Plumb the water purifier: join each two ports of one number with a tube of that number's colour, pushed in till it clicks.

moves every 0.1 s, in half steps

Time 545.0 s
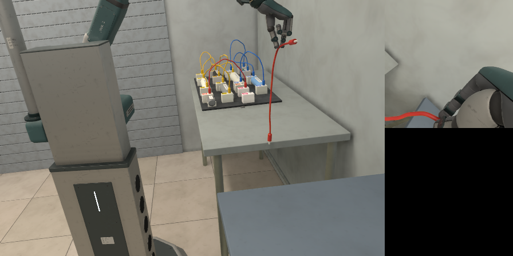C523 R565540496499599489600501502000t516540626i517557627m506544567e450479509

hold
hold
hold
hold
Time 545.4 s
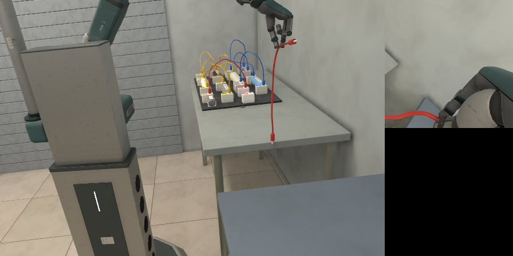C523 R565540496499599489600501501000t516540626i517557627m506544567e450479509

hold
hold
hold
hold
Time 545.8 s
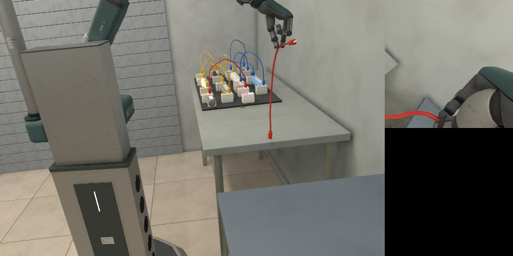C523 R565540496499599489600501502000t516540626i517557627m506544567e450479509

hold
hold
hold
hold
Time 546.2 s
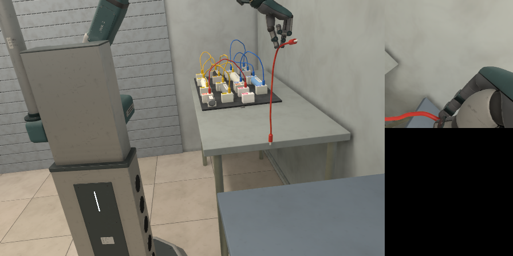C523 R565540496499599489600501502000t516540626i517557627m506544567e450479509

hold
hold
hold
hold
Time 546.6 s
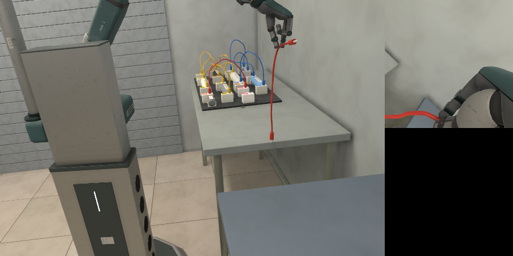C523 R565540496499599489600501502000t516540626i517557627m506544567e450479509

hold
hold
hold
hold
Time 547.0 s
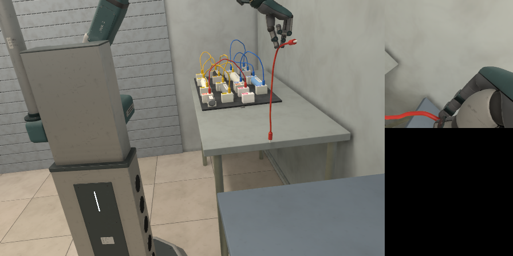C523 R565540496499599489600501502000t516540626i517557627m506544567e450479509

hold
hold
hold
hold
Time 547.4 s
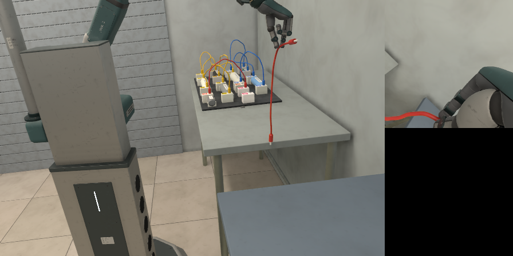C523 R565540496499599489600501502000t516540626i517557627m506544567e450479509

hold
hold
hold
hold
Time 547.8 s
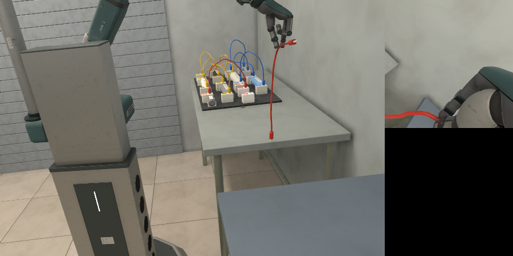C523 R565540496499599489600501502000t516540626i517557627m506544567e450479509

hold
hold
hold
hold
